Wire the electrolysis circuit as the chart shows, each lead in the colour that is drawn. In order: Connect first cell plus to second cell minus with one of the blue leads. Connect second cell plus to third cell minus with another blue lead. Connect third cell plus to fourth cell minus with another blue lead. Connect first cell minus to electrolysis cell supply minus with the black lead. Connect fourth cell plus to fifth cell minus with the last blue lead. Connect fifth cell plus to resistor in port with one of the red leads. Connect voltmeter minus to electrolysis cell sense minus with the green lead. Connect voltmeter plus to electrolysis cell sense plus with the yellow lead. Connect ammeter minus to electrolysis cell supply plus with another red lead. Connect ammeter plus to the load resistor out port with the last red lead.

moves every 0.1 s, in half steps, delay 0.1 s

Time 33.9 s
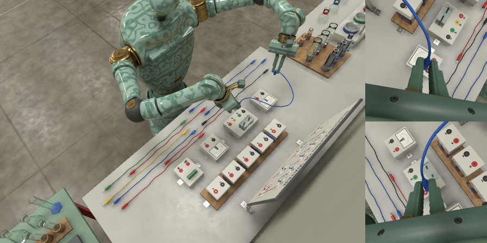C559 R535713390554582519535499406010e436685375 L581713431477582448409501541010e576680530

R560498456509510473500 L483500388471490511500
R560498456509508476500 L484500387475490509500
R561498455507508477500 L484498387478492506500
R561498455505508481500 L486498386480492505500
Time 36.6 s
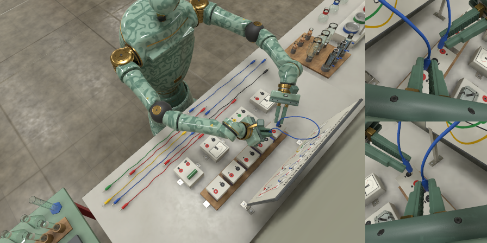C559 R565732367580557520524500403010e455705385 L578731378477558422404500528010e563700488

hold
L498498501
R500500500 L498502501
R497508502 L498512504
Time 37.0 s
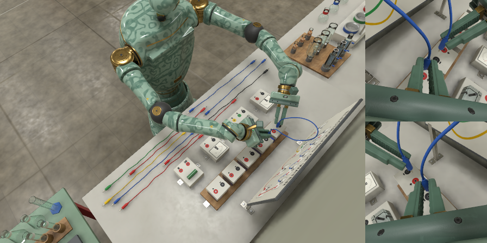C559 R565734367580557519524500403010e455706385 L578732378477558422404500528010e563701488

R496518505 L496522505499500503500
R494522506 L497526507
R496520505 L497526507499500503500
R499516506 L497520502
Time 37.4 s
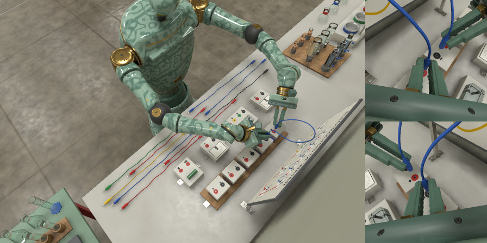C559 R564738368580557519524500403010e454708385 L577737379476557422404499528010e563703489

R501516506 L497516499
R503514505 L496514498
R505514504 L495514496
R501514502 L497516499
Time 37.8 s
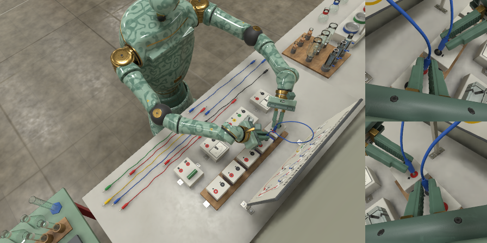C559 R565741369580557519524500403010e454711386 L577741378476557422404498528010e563706489

R498518501 L498518501
L498518501
R498508501
hold
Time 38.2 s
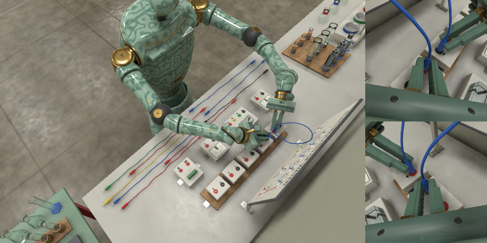C559 R565744369580557519524500403010e454712386 L577743378476556421404499528010e562707488

hold
R500512500 L498516501
R500520500500500504500 L498522501504500502500
R500524500501500506500 L500526500506500501500
R499524498501500506500 L500528500507502500500
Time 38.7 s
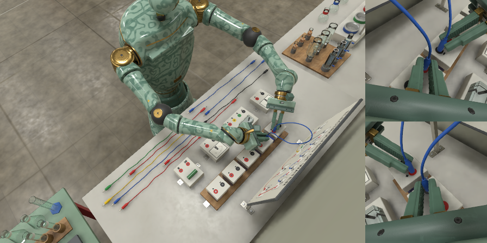C559 R565745369580557519523500403010e454713387 L577743379476556421404498528010e562708488

hold
R499522498
L500524500507500500500
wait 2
R500528500501500509500 L500528500
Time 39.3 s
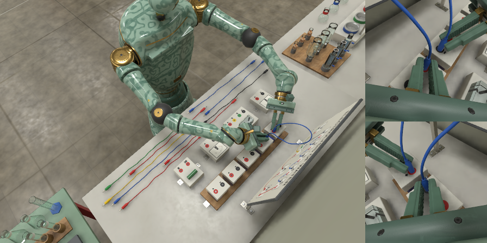C559 R565745369580556519523500403010e455713387 L577744379476556421404498528010e561708487

R500532500 L500532500509500499500
L500534500
hold
hold
L500538500510502501500
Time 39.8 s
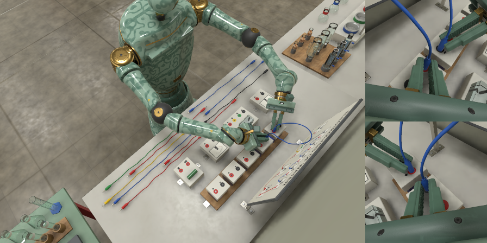C559 R565745369580556519523500403010e455713387 L577744379476556421404498528010e561709487

L500544500513502502500
hold
hold
hold
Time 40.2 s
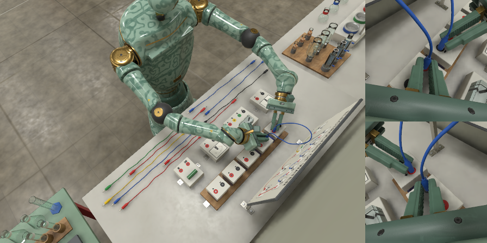C559 R565745369580556519523500403010e455713387 L577745379475557422404497528011e560708486

R500514500500498507500 L500518500503500498500
R500500500499498503500 L497500499501500497500
R500496500 L497496499
L497496499500500500500
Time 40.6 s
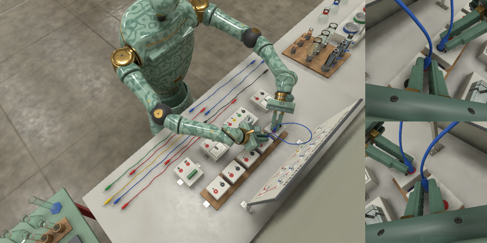C559 R565745369580557520524500403010e454713387 L577745379475557421404498528010e562709488

hold
hold
hold
R500498500499502498510 L497498499498500501510
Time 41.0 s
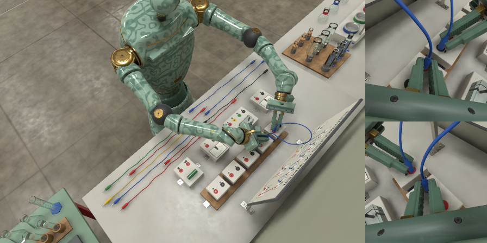C559 R565745369579558520524500403010e455712387 L577745379476557422404498528010e562708488

R500498500499502498508 L497498499497500499508
R498502501
L501502502500500500500
R497498502 L500498504
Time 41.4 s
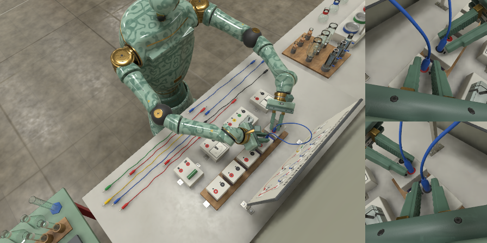C559 R565745369580558519523500403018e454712387 L577744378476556421404498528018e562708488

R485476498 L503478517
R471456495 L507460531502500499500
R462452500498498504500 L509454544505502497500
R460462511495496510500 L509464556510504494500
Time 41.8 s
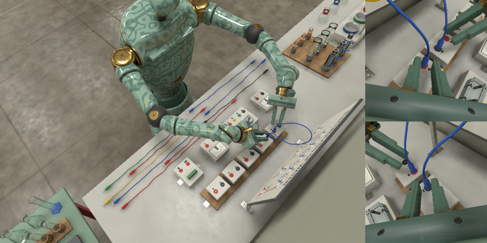C559 R561739368580558519523500403018e450711383 L578739383476557422404498528018e565706492

R461484524489492521500 L507486569520506490500
R464504537486490527500 L505508580527506486500
R464514541484490531500 L503518585531508481500
R465516543484490531500 L504520587531510481500
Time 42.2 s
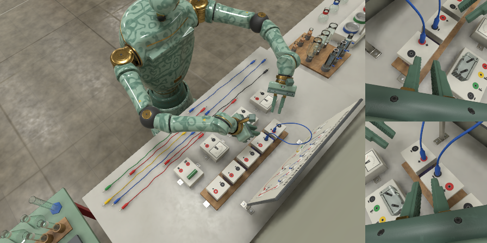C559 R553737374568571517529496404018e445704379 L579736398479570432405502532018e571699503

R465516543484492531500 L503518585531510481500
R464518544482490532500 L504518587533510482500
R461516543482490532500 L504518587533510482500
R461516543482490532500 L504518587532510480500
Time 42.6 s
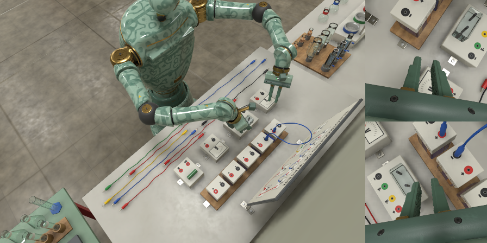C559 R545740383549587511537491408018e445697378 L580740416485586451409507540018e574692513

R464514544482490532500 L504516589532510480500
R464514544482490532500 L504514589533508482500
R461514543484490531500 L504514589533508482500
R461514543484492531500 L505514588532510480500e500468526
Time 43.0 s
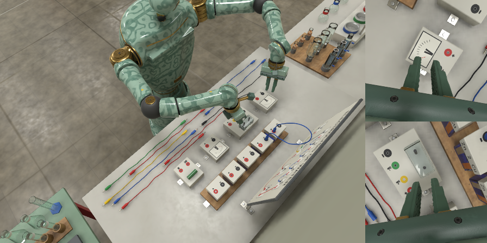C559 R537744392527596502546489412018e450689381 L581743434496596473413510548018e576685520

R461512543482492532500 L506514590532510480500e498466527
R461512543482490532500 L506512593532510483500
R459512544482490532500 L504510594532510483500
R460512546482490532500 L503512592532510480500
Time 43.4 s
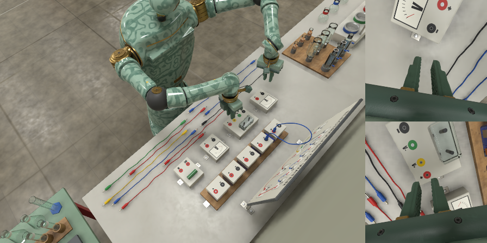C559 R528746401504599490554489417018e456682386 L582746454509600495418510557018e575679527

R460512546484492531500 L506512593532508480500
R458512547484492531500 L505510596533508482500
R458512547484492531500 L506510597533510482500
R460514546484490531500 L505512596532510480500
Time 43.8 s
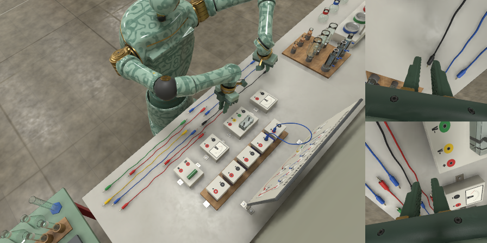C559 R519749411482596477562493422018e464678394 L583749474523596517424507564018e575675533

R460518549484490531500e541504547 L504518594531508481500e499502524
R458524550485492528500 L505524588529508482500e501512521
R460534549487494525500 L505532577524508485500
R465536543489494521500 L502534560519506488500
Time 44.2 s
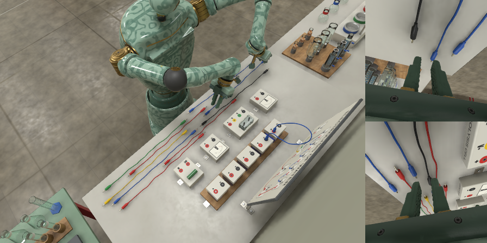C559 R511754421464586464568498427018e473678404 L584754493537586534429503570018e574675539

R479526527 L499524536513502494500
hold
R498500501500500500500 L498500501502500499500
hold
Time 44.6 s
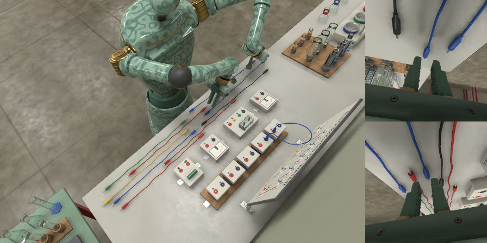C559 R507758426459582460570500428018e477681409 L584758499541582540430500572018e575676539

hold
L500498500
hold
R499500498
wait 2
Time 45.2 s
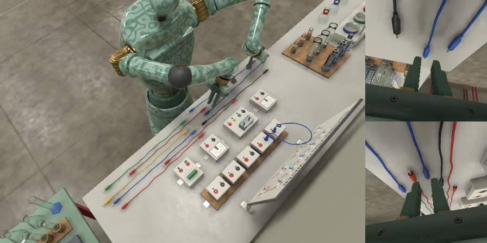C559 R507758426459582460570500428018e477681409 L584758500541582540430500572018e575676539

hold
R489516490 L508516509
R482532483 L518534517
R482536483 L519536519
R486528485500498500500 L516528514
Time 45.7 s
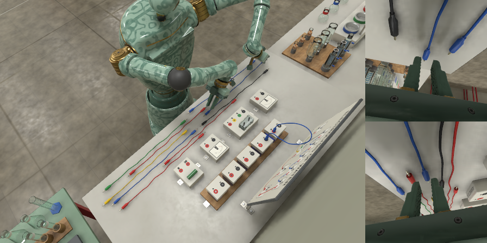C559 R505762424459582460570500428018e476683407 L586762501541582540430500572018e575678540

R486522490 L510522513
R488520491 L508520509e502520511
R494512494 L504512507
hold
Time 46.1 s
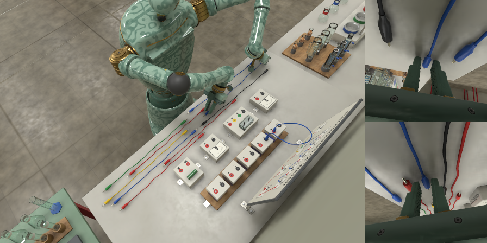C559 R502767421459582459571500429018e475686405 L589768504541582540430500572018e575682542

hold
hold
R498500501 L501500502
R498502501500500500482 L502502503500500500482
hold
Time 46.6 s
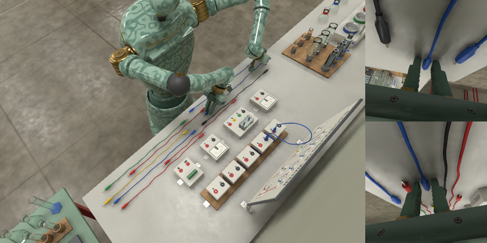C559 R502768421459582460571500429018e475686404 L589768505541582540430500572018e575683542

hold
hold
R500494500502502499500 L498496501499498503500
R500466500506504494500 L496470498493494507500
R500434500510506486500 L493438493487490510500e490492549
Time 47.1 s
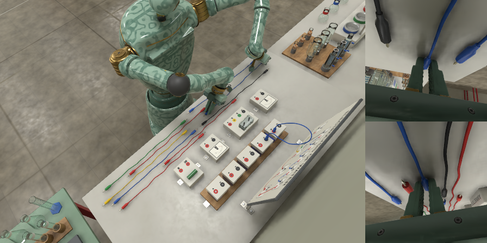C559 R502768421459582460570500429010e475686404 L589768505541582540430500571010e575683543

R500416500514506484500 L488418491485486514500
R499414498516506483500 L488414491484486517500
R498416497517508482500 L486416485482484516500
R495418496518510480500 L480420479479482515500
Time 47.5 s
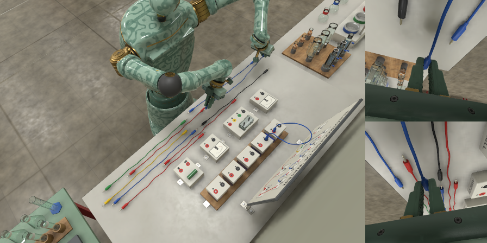C559 R503752420468590470567500426010e467676396 L588752503529590533424500565010e572680553

R491428494519510477500 L473428475476482515500
R490438492519510477500 L469436470474480516500
R491444489519510477500 L467442466474480516500
R490446487517510475500 L466448464472480515500
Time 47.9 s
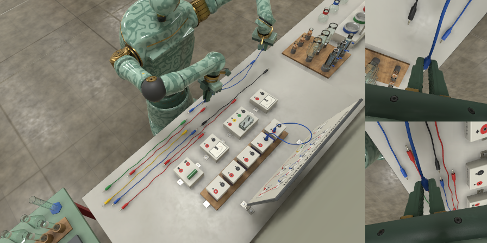C559 R501736419482597485561499421010e453670387 L582736497514597519416502553010e570678559

R493450485517510475500 L466452460471480513500
R498454482517510475500e437516466 L468454452472480512500
R506460475516510473500 L470462441472482512500
R509466469515510474500 L470468432471482511500
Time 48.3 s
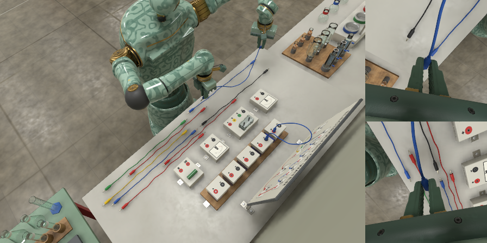C559 R500725416500600499555499416010e438671379 L575725488503600500408503540010e569677560

R514474466515510474500 L471476424469480510500
R521478461515510472500 L474480417468480508500
R526484458515510472500 L476484409468480506500
R527488453514510473500 L477488402467480504500
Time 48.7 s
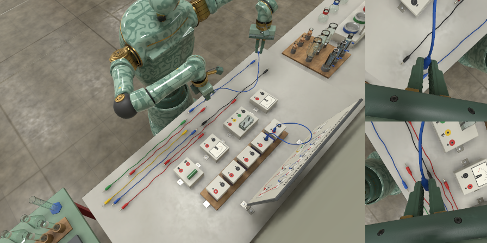C559 R504719408521597510548499412010e427676374 L569719472497597478403502525010e571677556

R531492448513510471500 L479494393467482504500e513500452
R536496445513510471500e480526494 L478498389467482504500e513500445
R538498444512510474500e477540493 L481500385469480503500e511504439
R539498445511510472500e482546494 L483502386468482501500e507508432
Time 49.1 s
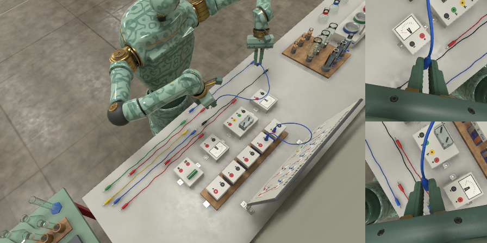C559 R511718397541590517541499409010e420684371 L565717449498590456401503510010e574677545

R540502443509510473500 L483502386469484500500
R541504441510510475500 L486504386472484501500
R544506442510510478500 L489506387474484500500
R544506442508508479500 L489508387476484499500
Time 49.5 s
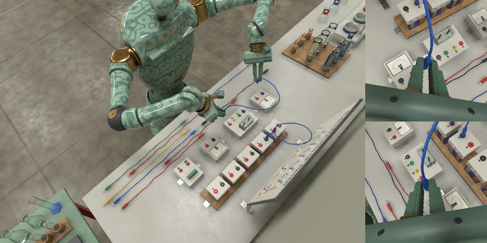C559 R519718385559579520534499406010e417692370 L561718424503579439400501496010e575679529

R544508442505506481500 L492510388478486499500
R547510443504506483500 L493510387480488498500
R550512443505506485500 L494514388482490497500e475518410
R550516443503506486500 L497516389485490498500e468512410
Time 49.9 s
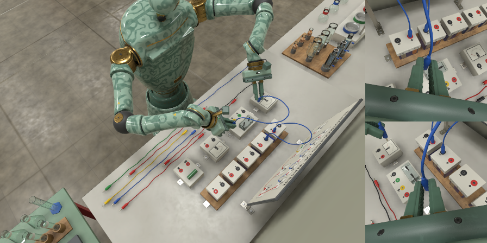C559 R529721372570569521529500404010e421699371 L560720400510569428401499485010e573683509

R550516443502506487500 L498516391486490497500
R548518444502506487500 L498516391486492497500
R546520448503504489500 L501520398488492496500
R542526453502504492500 L502526412488492496500
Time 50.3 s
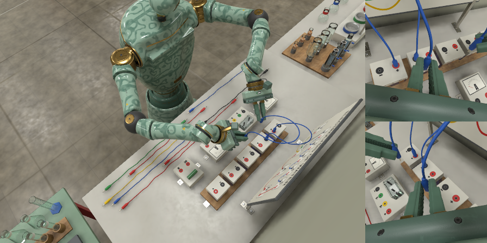C559 R540725359577561519525500403010e431703373 L559724376515562423402497478010e565687490

R532536468 L505536440
R522542482498502497500 L509544469
R510528494 L507530489
R503510501
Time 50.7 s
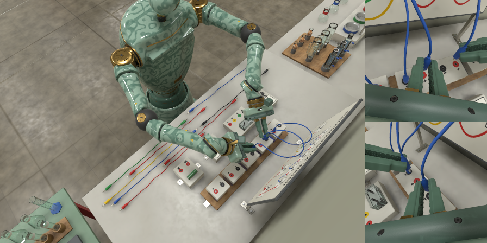C559 R547732351580558518523499403010e441706377 L560732362519558421403497475010e556695478

hold
hold
hold
L498500501
hold
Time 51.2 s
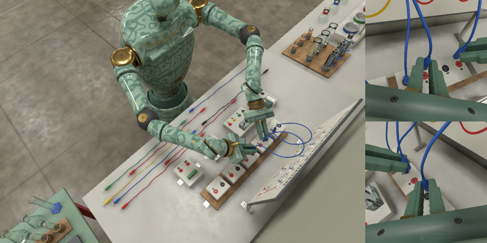C559 R547734351580558518523499403010e441707378 L561733362519557420403497475010e556696478

R499496503 L498500501
hold
hold
hold
R507494503
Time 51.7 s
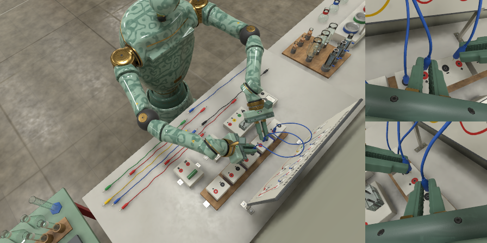C559 R547734351580558518523499403010e441707378 L561734362519557420403498475010e556696478

R510492505
R509494506
hold
hold
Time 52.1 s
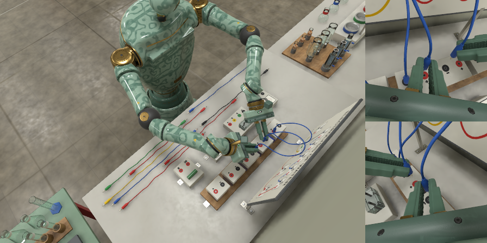C559 R549733351580558518523499403010e443706378 L561734362519557420403498475010e556696478

hold
hold
R497502502 L499500503
R489520505 L491514505492500498500
R484538505 L486526508486500497500
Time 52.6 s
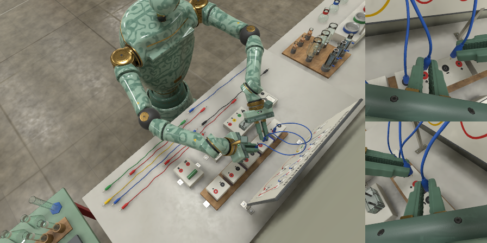C559 R549733352580558518523499403010e443706378 L561734362519557420403498475010e556696478

R489536505 L490524504
R498522504 L496516498496500500500
R503512505 L497514495
R503514505 L498514497
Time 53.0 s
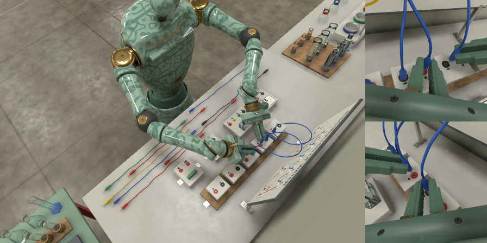C559 R547740352580557518523499403010e440710378 L559739363520552417403497475010e557701480

R501518502 L500514500
R500518500 L499516503
R498514501 L498516501
L498508501
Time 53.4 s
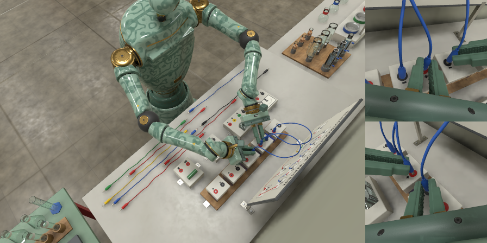C559 R548743353580557518523498403010e441712379 L559742362520551417403497475010e556704479

hold
R498502501
R498504501 L498504501
R498514501502500503500 L498514501503500501500
R498524501 L498524501506500501500
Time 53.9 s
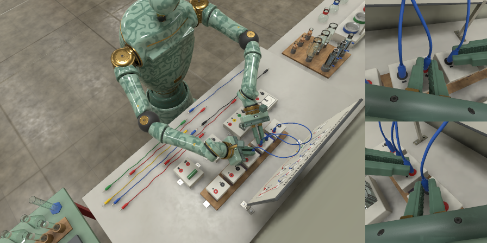C559 R547744353580557518523498403010e441713379 L559743362521551417403497475010e556704479

R498530501501500506500 L499530503507500503500
R500532500501498509500 L499532503509500504500e494498494
R500530500 L498532501509500504500
R500530500501500509500
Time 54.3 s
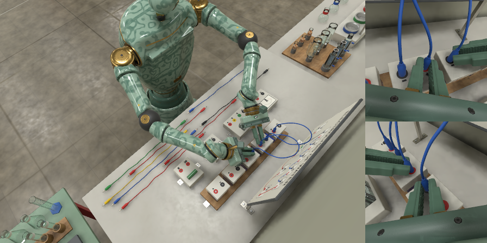C559 R547746353580557518523499403010e442713380 L559744362520552417403497475010e555705479

hold
hold
R498514501500500504500 L498512501504500502500
R498500501499498503500 L498498501500500500500
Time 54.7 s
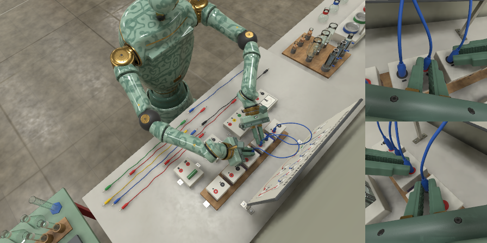C559 R547746353580557518523499403010e442713380 L559744362520552417403497474010e555704478

R499496503499498503500 L498496501
hold
hold
hold
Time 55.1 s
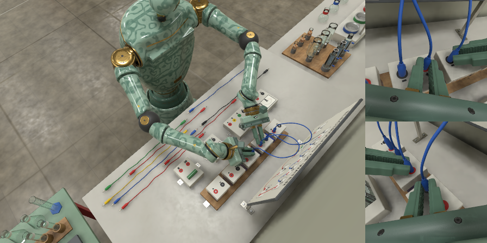C559 R547746353580558518523499403010e441713379 L559744362520552417403497474010e556704479

hold
L499494503
L499492503
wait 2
R498498501
R498498501501500497510 L498494504497500499510
